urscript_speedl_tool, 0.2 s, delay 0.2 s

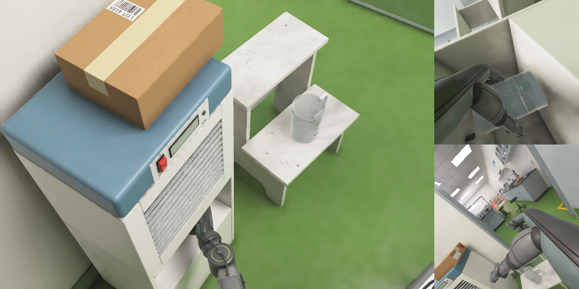R 654 723 970, -93 19 -30, -31 -2 95, 114, tips 18 -13 147, 25 124 148, 5 125 149, -15 125 145, -33 123 122. L -170 1367 647, -89 26 38, -40 0 -92, 114, tips 18 12 147, 25 -122 149, 5 -123 149, -15 -124 145, -33 -122 123. Camera 1447, -3 84 54, 100 3 0

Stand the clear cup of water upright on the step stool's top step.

speedl(in_tool([0.000, 0.000, 0.000, 0.00, 0.00, 0.00]), a=5) # right
rq_move(0) # right
set_thumb([0.000, 0.000, 0.000]) # right
set_index([0.000, 0.000, 0.000]) # right
set_middle([0.000, 0.000, 0.000]) # right
set_ring([0.000, 0.000, 0.000]) # right
set_little([0.000, 0.000, 0.000]) # right
speedl(in_tool([0.000, 0.000, 0.000, 0.00, 0.00, 0.00]), a=5) # left
rq_move(37) # left
set_thumb([0.001, -0.015, 0.001]) # left
set_index([0.000, 0.000, 0.000]) # left
set_middle([0.000, 0.005, 0.000]) # left
set_ring([0.000, 0.005, 0.000]) # left
set_little([0.000, -0.033, -0.016]) # left
